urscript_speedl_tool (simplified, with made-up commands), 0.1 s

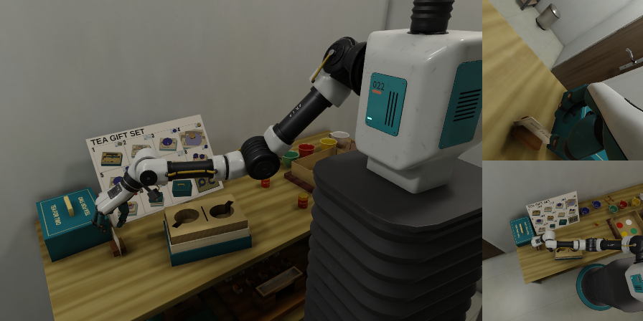R -392 582 794, -22 96 17, -82 -9 -57, 23, tips 15 28 124, 24 66 125, 6 66 126, -10 40 66, -21 39 60. Base. Camera 673, -1 43 90, 100 3 0

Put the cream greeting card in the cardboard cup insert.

speedl(in_tool([0.000, 0.000, 0.000, 0.00, 0.00, 0.00]), a=5)
rq_move(192)
set_thumb([0.000, 0.000, 0.000])
set_index([0.000, 0.000, 0.000])
set_middle([0.000, 0.000, 0.000])
set_ring([0.000, 0.000, 0.000])
set_little([0.000, 0.000, 0.000])
set_base([0.000, 0.000, 0.00])
